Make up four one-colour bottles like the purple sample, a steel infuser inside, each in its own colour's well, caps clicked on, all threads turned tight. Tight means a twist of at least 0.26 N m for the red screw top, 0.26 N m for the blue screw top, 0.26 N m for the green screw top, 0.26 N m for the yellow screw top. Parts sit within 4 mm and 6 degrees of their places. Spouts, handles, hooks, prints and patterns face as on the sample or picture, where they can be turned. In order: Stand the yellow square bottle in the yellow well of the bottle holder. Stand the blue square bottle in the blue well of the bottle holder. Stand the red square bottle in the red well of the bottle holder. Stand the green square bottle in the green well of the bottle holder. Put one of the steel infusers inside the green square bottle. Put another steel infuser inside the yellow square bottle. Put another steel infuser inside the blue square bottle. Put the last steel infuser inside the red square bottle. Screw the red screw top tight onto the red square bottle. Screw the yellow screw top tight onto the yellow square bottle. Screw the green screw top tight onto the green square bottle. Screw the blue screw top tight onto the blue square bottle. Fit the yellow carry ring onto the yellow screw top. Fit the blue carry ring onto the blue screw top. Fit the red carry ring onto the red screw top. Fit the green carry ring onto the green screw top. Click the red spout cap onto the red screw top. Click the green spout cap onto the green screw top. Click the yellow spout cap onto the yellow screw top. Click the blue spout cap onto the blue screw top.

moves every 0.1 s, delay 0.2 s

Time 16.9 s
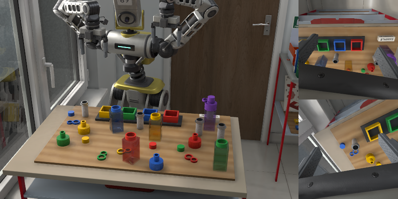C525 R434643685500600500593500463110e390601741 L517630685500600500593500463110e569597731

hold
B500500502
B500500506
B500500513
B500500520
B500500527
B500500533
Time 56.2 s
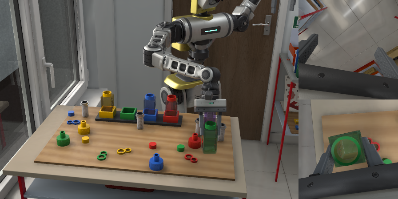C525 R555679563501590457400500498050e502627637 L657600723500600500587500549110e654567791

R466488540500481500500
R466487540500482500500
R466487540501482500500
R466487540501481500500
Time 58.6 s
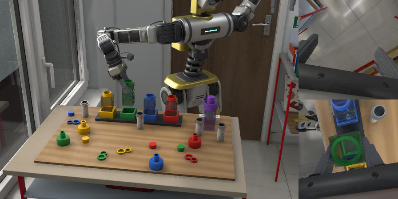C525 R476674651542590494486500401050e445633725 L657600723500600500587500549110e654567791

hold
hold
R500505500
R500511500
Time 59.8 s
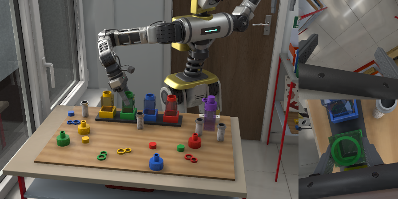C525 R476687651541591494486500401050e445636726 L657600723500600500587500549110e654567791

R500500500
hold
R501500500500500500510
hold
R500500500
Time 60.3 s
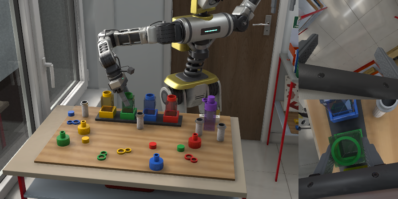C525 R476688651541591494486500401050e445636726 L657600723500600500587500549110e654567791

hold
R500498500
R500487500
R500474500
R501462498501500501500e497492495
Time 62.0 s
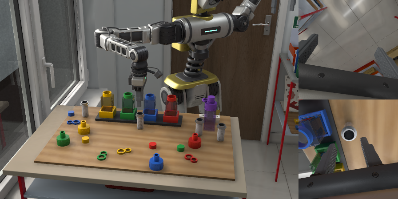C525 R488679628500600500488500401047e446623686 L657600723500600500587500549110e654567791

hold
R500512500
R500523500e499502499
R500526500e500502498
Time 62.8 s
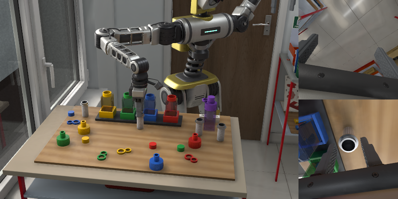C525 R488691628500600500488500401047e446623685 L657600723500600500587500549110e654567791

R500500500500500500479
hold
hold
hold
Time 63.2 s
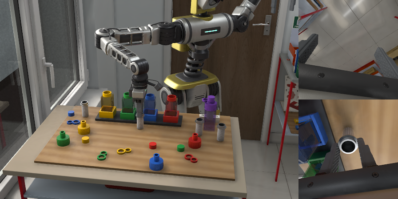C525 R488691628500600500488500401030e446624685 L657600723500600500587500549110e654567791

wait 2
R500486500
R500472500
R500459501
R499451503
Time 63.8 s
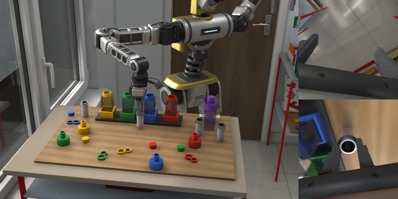C525 R488687627500600500488500401030e446623685 L657600723500600500587500549110e654567791

R495449508
R491452515e497504510
R486459526500501500500e495504520
R481468534e493496533 Le500498500
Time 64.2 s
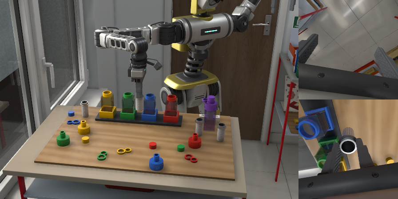C525 R487667630500600500488500401030e446623688 L657600723500600500587500549110e654567791

R477477540501501500500e494487545
R477486541501501500500e497481551
R484499529e500482543
R492511515e502485527
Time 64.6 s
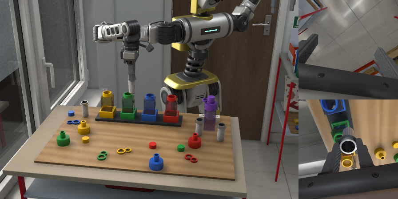C525 R478654645500600500487500401030e443622701 L657600723500600500587500549110e654567791

R496511505e502488514
R498506502e502492505
Re501496502
hold
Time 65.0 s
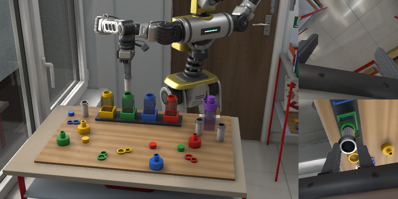C525 R474657651500600500486500401030e443615714 L657600723500600500587500549110e654567791

hold
R500504500
R500509500
R500515500
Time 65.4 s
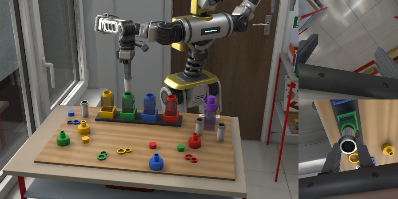C525 R474657651500600500486500401030e443614715 L657600723500600500587500549110e654567791

R499519500
R500522500
R500522500
R500522500
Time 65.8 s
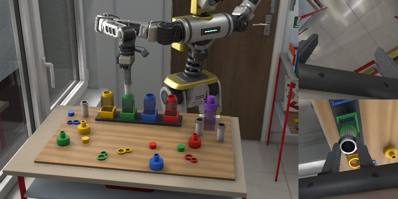C525 R474664651500600500486500401030e443614716 L657600723500600500587500549110e654567791

R500521500
R500517500
R500512500e500503498
R500506500e500504498
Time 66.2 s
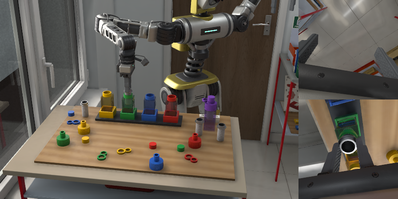C525 R474674651500600500486500401030e443614716 L657600723500600500587500549110e654567791

R500502500
hold
hold
R500500500500500500511
hold
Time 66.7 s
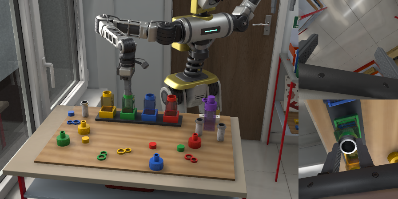C525 R474676651500600500486500401030e443615716 L657600723500600500587500549110e654567791

hold
hold
R498493500
R496480500
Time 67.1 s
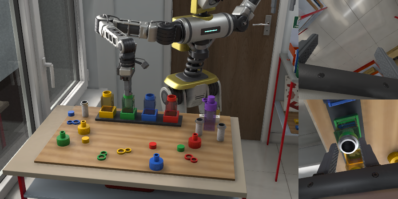C525 R474676651500600500486500401041e443615716 L657600723500600500587500549110e654567791

R484477501
R464487504
R450498506500499500506e503503522
R445504507
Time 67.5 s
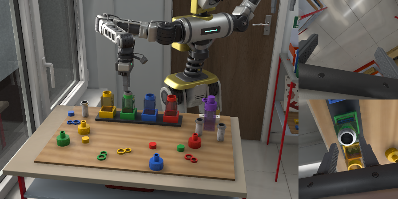C525 R471670651500600500486500401041e443614718 L657600723500600500587500549110e654567791

R445507506
R445507506
R445508506e500505501
R446510506500499501500
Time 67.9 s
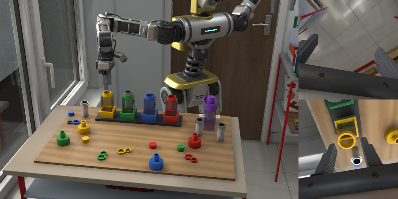C525 R449670654501600500487500401047e444615726 L657600723500600500587500549110e654567791

R457514505
R475520503
R490519500
R497509499
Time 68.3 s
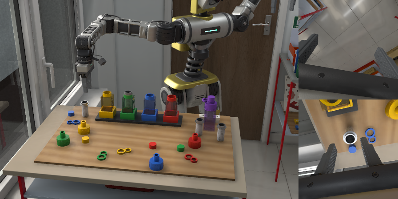C525 R427675656500600500488500401047e444616726 L657600723500600500587500549110e654567791

hold
R500500500
hold
R500506500
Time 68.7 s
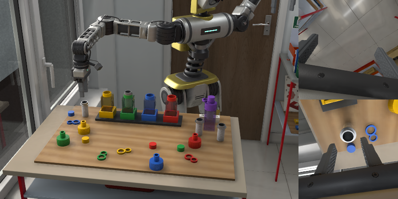C525 R424680656500600500488500401047e444618725 L657600723500600500587500549110e654567791

R500517500
R500525500e499509498
R500526500e499510498
R500518500e499506497
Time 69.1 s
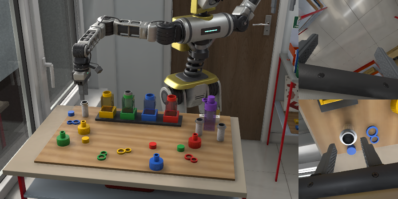C525 R424685656500600500488500401047e444618724 L657600723500600500587500549110e654567791

R500508500e500502500
Re500501500
hold
R500500500500500500479
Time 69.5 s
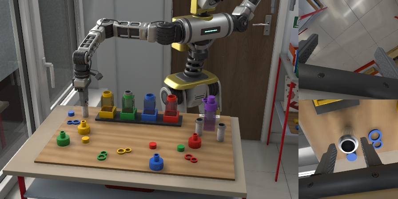C525 R424691656500600500488500401047e444621724 L657600723500600500587500549110e654567791

hold
hold
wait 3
R500487500
R500472500
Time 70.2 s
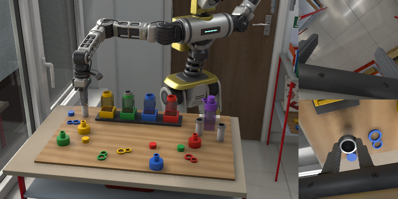C525 R424691656500600500488500401029e444621724 L657600723500600500587500549110e654567791

R501459500e501489502
R503452500e501490502
R509450499
R516452499
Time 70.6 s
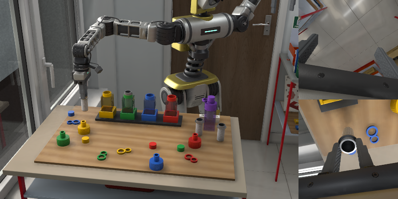C525 R424680656500600500488500401029e444618725 L657600723500600500587500549110e654567791

R528459498500501500500
R538467498
R544476497501501499500e501495500
R545485497501501499500e500497498
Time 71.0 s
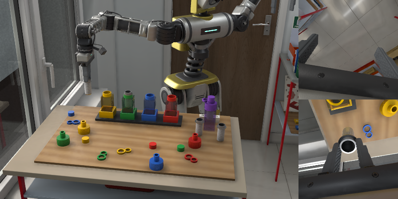C525 R431660655499600499488499401029e445612726 L657600723500600500587500549110e654567791

R533500497e499501498
R518511499
R507512499
R502506499
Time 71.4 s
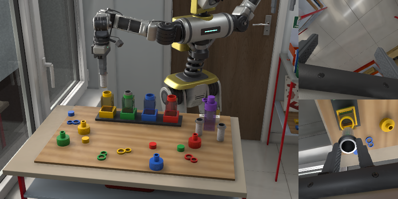C525 R448654655499600500487500401029e445610726 L657600723500600500587500549110e654567791

R500502500500501500500
hold
hold
R500500500
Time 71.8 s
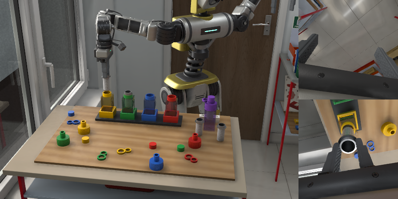C525 R450657655500600500486500401029e445611726 L657600723500600500587500549110e654567791

hold
R500504500
R500508500499500500500
R500514500
R500520500
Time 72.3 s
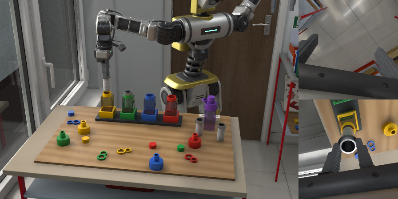C525 R450658655500600500486500401029e445611726 L657600723500600500587500549110e654567791

R501522500
R500522500
R500522500
R500521500e499507499
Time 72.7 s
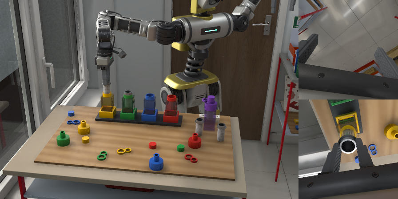C525 R450667655500600500486500401029e445612727 L657600723500600500587500549110e654567791

R500517500
R500513500
hold
hold
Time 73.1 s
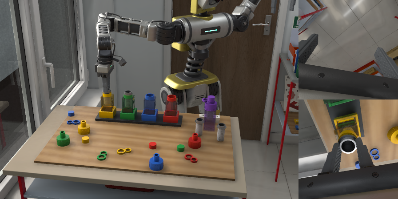C525 R450675655500600500486500401029e445614727 L657600723500600500587500549110e654567791

R500500500
hold
R500500500500500500512
hold
hold
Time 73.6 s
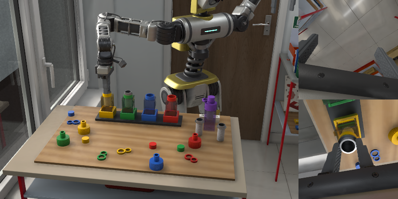C525 R450676655500600499486499401029e445615727 L657600723500600500587500549110e654567791

hold
R500498500
R502487499
R507476497
R524480490501498500500
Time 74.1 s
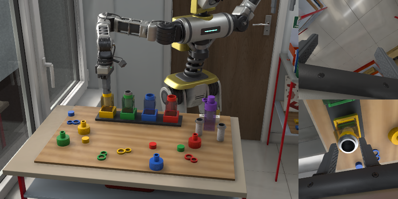C525 R450676655500600499486499401041e445615727 L657600723500600500587500549110e654567791

R540490483501496500506e495499474
R548498479500496500500e494504468
R550502478500496500500
R550503479500496500500
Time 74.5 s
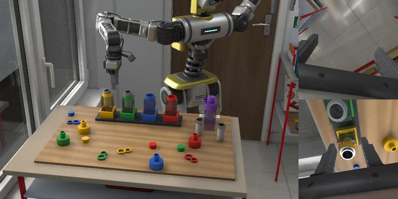C525 R460668651500600500489500401047e444613721 L657600723500600500587500549110e654567791

R550504479500496500500
R550503478500496500500
R551503478500496499500
R551504479500496499500
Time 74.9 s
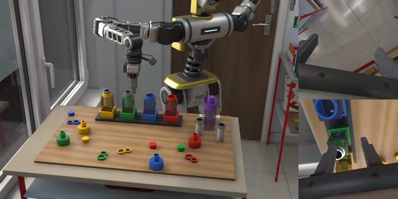C525 R482669642499600500494500400047e443614703 L657600723500600500587500549110e654567791

R550504479499496500500
R550503478499496500500
R550503478500496499500
R550503479500496499500
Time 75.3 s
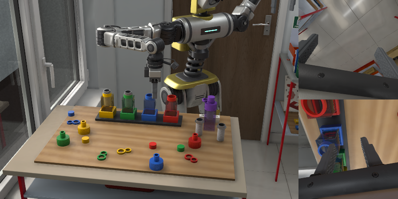C525 R504671633499600500501500400047e449619679 L657600723500600500587500549110e654567791

R550504479500496500500
R550503479500495500500e540512458
R550503478499495500500e542509463
R549505479499496500500e543509468
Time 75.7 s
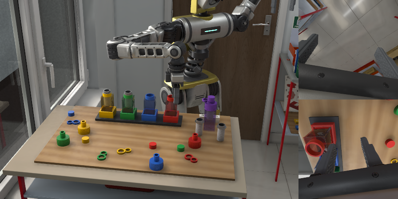C525 R529672623500600501507501400047e463627658 L657600723500600500587500549110e654567791

R546509481500496499500e541508474
R532515486
R516519493
R505514498
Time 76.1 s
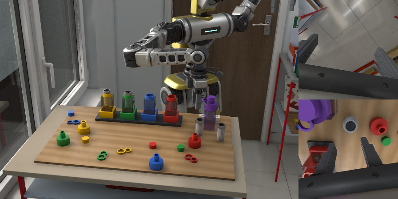C525 R549675615500600501513501401047e482631644 L657600723500600500587500549110e654567791

hold
R499501500
hold
hold
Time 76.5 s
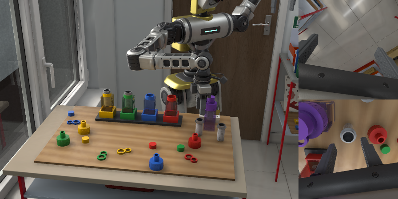C525 R552680614500600500514500401047e486633643 L657600723500600500587500549110e654567791

R500500500
R500506500
R500518500
R500525500
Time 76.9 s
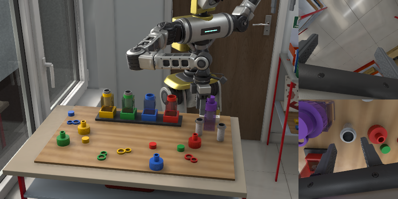C525 R551680614500600500513500401047e485633643 L657600723500600500587500549110e654567791

R500525500
R500518500
R500509501
R500502500
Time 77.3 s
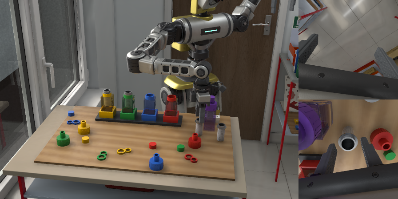C525 R551689614500600500513500401047e485636643 L657600723500600500587500549110e654567791

hold
R500500500500499500479
hold
hold
hold
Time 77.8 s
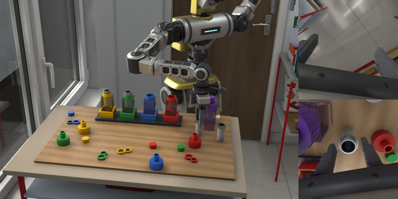C525 R551691614500600500514500401047e485637643 L657600723500600500587500549110e654567791

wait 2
R500487500
R499473500
R497460502
R493454505
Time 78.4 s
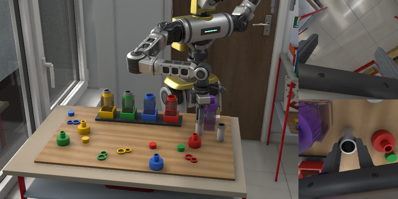C525 R551689614500600500514500401030e485636643 L657600723500600500587500549110e654567791

R484454511
R475460516500501501500
R468469522
R463477525
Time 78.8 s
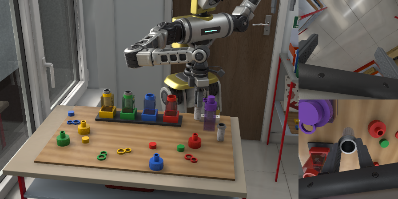C525 R548671616500600500514500401030e482630644 L657600723500600500587500549110e654567791

R460481527
R459483528501501500500
R459485528
R459485527
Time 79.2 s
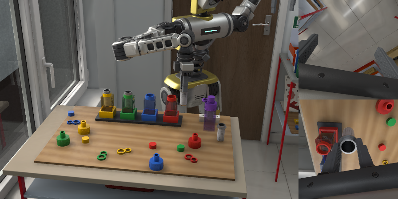C525 R532659626500600499514499401030e468625653 L657600723500600500587500549110e654567791

R459485527
R459486528
R461494527500501500500
R465503524e481498549
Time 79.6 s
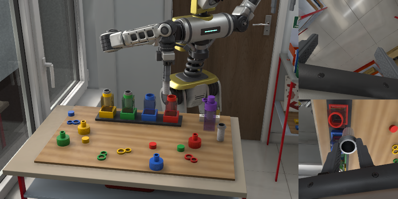C525 R514653638500600500513500401030e454621670 L657600723500600500587500549110e654567791

R477513515
R490518506
R497514501
R499506500
